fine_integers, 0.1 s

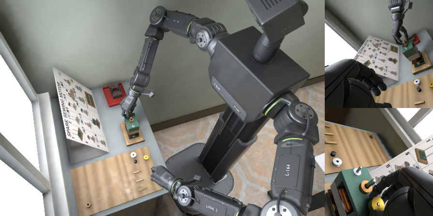R 382 -311 150, -1 1 -100, 94 34 -1, 13, tips 9 27 103, 23 51 105, 3 55 105, -8 34 51, -18 33 46. L 444 63 256, 7 -28 -96, -24 93 -29, 19, tips 13 -23 105, 20 -55 106, 6 -55 105, -8 -34 55, -18 -33 50. Base. Camera 661 303 1220, -34 -44 -83, -85 52 8
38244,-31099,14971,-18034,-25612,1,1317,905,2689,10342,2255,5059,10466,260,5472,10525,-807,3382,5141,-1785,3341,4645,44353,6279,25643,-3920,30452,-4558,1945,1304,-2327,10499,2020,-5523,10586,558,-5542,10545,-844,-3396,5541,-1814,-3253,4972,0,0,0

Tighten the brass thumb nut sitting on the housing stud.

38359,-31199,15061,-24234,-20040,-46,0,1796,5381,9142,1743,3862,9965,474,3877,9827,-810,3386,5011,-1778,3388,4506,44320,6275,25642,-3921,30451,-4565,1987,1305,-2273,10499,2021,-5513,10585,556,-5547,10543,-847,-3400,5544,-1793,-3245,4967,2,0,3
